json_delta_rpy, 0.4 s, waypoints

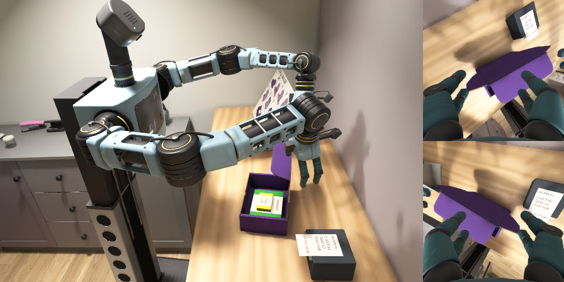R 588 -105 1120, -2 37 -93, 36 -87 -35, 90, tips 19 -53 131, 19 53 132, -19 53 131, -19 -54 132. L 596 96 1119, -4 -36 -93, -41 -84 35, 91, tips 18 54 131, 19 -54 131, -19 -54 131, -19 53 131. Base. Camera 526 -848 1643, -21 84 -51, 98 19 -9

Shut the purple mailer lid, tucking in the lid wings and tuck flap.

{"right": {"position": {"x": -13.3, "y": -0.2, "z": -62.7}, "rotation": {"roll": -1.6, "pitch": 7.3, "yaw": 0.4}, "grip": 0.81, "thumb": {"thumb_x": -0.1, "thumb_y": -0.2, "thumb_z": 0.0}, "index": {"index_x": 0.0, "index_y": 0.4, "index_z": -0.1}, "middle": {"middle_x": 0.0, "middle_y": 0.4, "middle_z": -0.1}, "ring": {"ring_x": 0.0, "ring_y": -0.4, "ring_z": -0.1}}, "left": {"position": {"x": -11.3, "y": 0.3, "z": -62.6}, "rotation": {"roll": 2.0, "pitch": 6.8, "yaw": -2.7}, "thumb": {"thumb_x": 0.0, "thumb_y": 0.2, "thumb_z": 0.0}, "index": {"index_x": 0.0, "index_y": -0.4, "index_z": -0.1}, "middle": {"middle_x": 0.0, "middle_y": -0.4, "middle_z": -0.1}, "ring": {"ring_x": 0.0, "ring_y": 0.4, "ring_z": -0.1}}}
